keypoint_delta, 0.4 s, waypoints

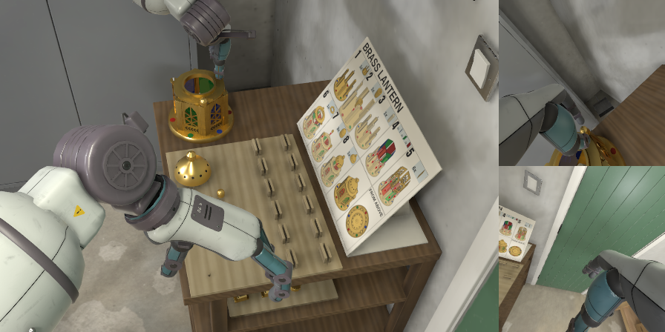R -22 680 405, 0 100 -1, 99 0 -13, 119, tips 21 -14 152, 30 130 154, 6 130 155. L -56 967 1176, 1 100 0, 0 0 -100, 10, tips 21 -37 153, 23 -80 154, 9 -55 93. Base. Camera 1109, 1 75 66, 100 -2 0

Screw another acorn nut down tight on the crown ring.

R500501500499500500499500500t500500500m500500500 L499503501497500503498501494t500497500i500503500m500500500 B500500500
